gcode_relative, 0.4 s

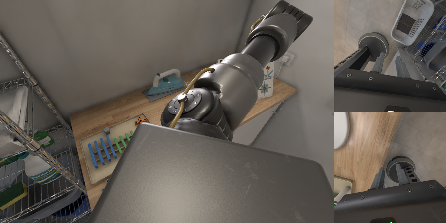R 6 -526 995, 0 -2 -100, -99 15 0, 32. L 372 189 1025, 0 0 -100, 87 -50 0, 32. Head -74 46. Camera 72 -78 1626, 19 -67 -72, -96 -28 0

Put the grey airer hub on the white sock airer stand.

T1 G91 G1 X104.6 Y40.8 Z-15.8 A-1.8 B0.2 C17.8 S32.0
